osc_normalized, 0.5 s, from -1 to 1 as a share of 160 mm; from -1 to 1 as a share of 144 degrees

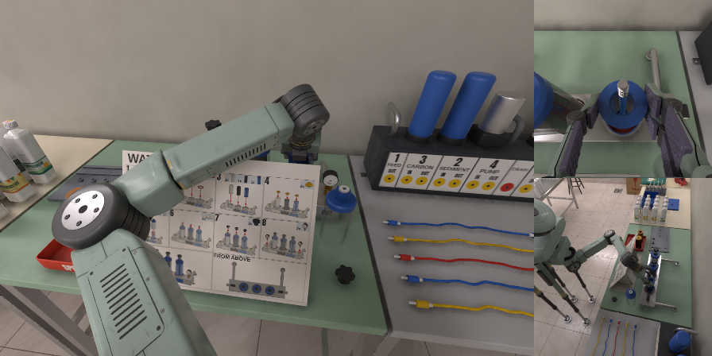R 818 -96 182, 64 -10 -77, -15 -99 0, 54. Base. Camera 243 -1 543, 79 -1 -61, -1 -100 0

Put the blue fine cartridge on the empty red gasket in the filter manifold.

[0.000, 0.000, -0.042, 0.000, -0.002, 0.000, -0.12, 0.000, 0.000, 0.000]
